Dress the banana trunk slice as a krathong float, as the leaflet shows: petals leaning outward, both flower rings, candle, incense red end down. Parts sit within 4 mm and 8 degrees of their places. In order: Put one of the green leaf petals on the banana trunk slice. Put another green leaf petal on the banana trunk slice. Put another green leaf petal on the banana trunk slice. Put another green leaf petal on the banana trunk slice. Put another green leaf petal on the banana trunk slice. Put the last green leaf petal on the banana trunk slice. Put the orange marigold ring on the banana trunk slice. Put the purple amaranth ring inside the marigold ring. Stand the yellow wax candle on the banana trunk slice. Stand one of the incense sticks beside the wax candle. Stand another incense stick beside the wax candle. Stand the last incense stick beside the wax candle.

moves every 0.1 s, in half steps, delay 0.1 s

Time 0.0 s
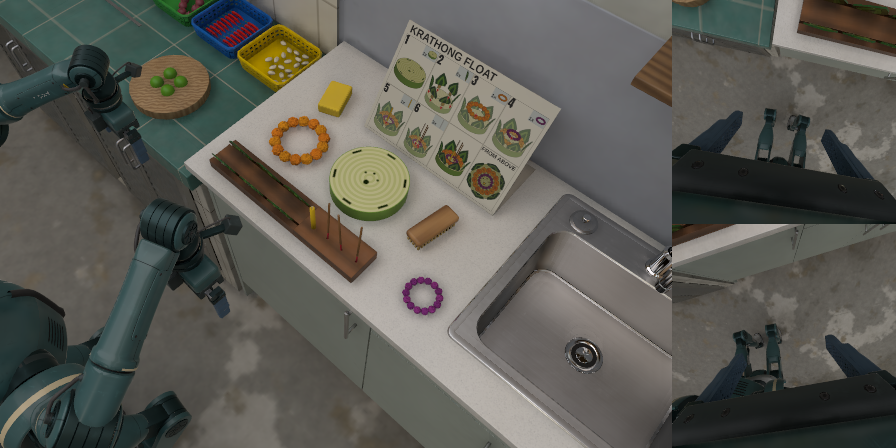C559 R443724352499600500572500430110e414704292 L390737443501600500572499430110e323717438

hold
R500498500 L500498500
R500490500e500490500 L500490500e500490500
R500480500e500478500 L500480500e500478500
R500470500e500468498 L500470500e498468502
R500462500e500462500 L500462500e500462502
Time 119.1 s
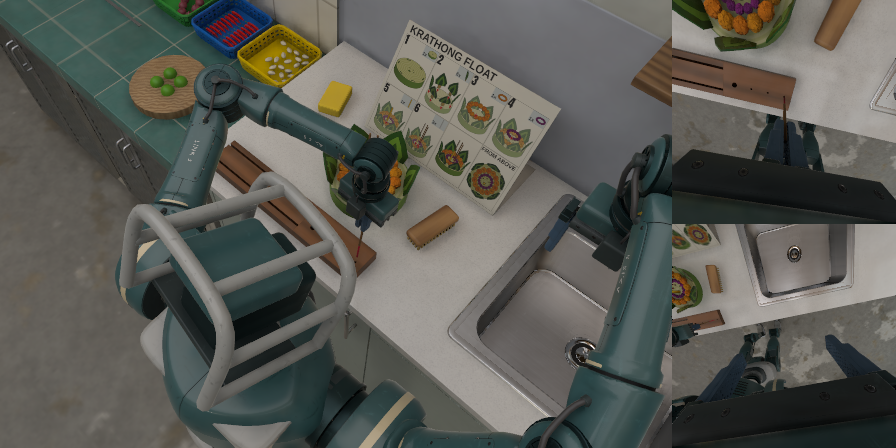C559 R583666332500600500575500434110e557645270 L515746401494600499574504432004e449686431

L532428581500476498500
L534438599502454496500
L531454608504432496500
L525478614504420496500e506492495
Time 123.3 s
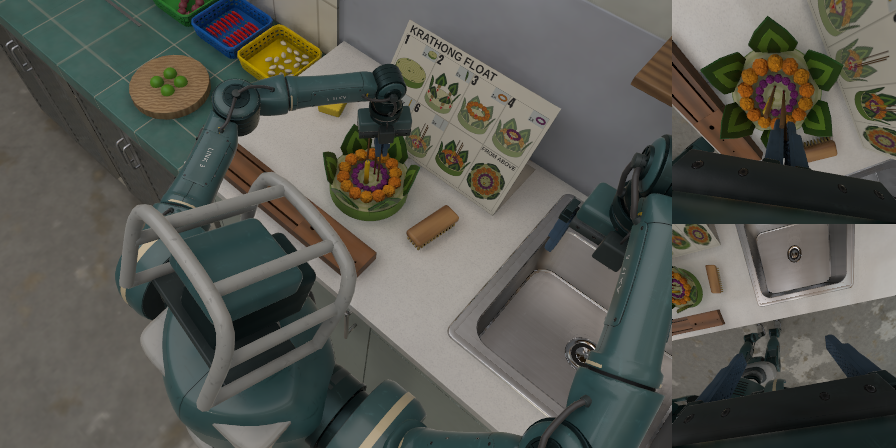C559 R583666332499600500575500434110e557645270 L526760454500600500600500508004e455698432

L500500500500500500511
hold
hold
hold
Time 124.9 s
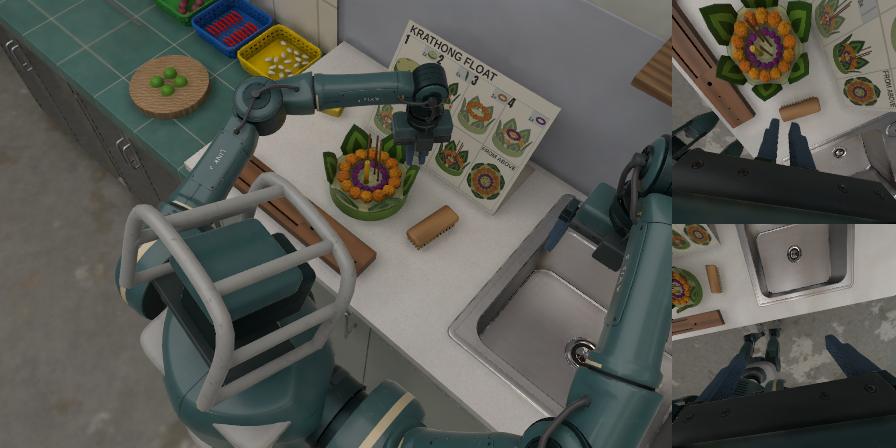C559 R583666332500600500575500434110e557645270 L547741429500600500600500508015e473690421

L578530438
L554520455
L530510473
L513504489
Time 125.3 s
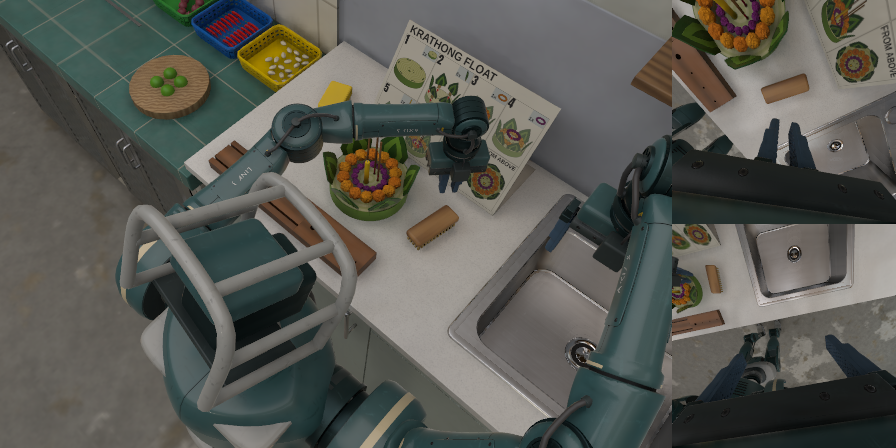C559 R583666332500600500575500434110e557645270 L560745418500600500600500508015e485694412

hold
hold
hold
hold
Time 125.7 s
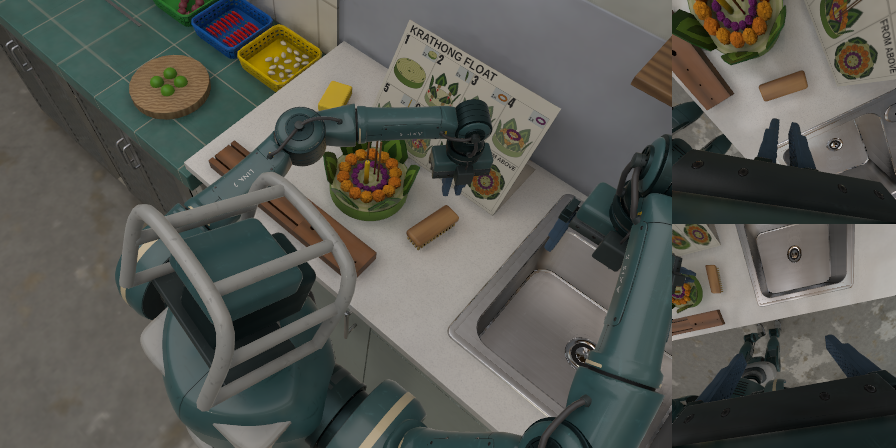C559 R583666332500600500575500434110e557645270 L560746418500600500600500508015e486694411

hold
hold
hold
hold
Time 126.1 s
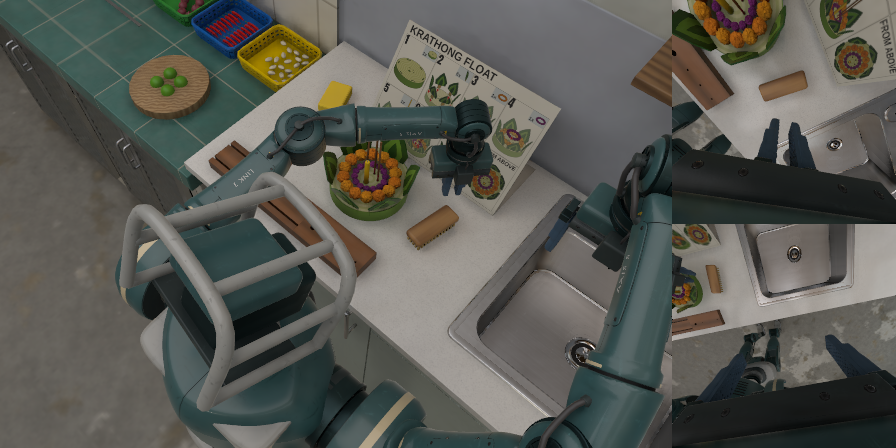C559 R583666332499600500575500434110e557645270 L560746418500600500600500508015e485694411

done
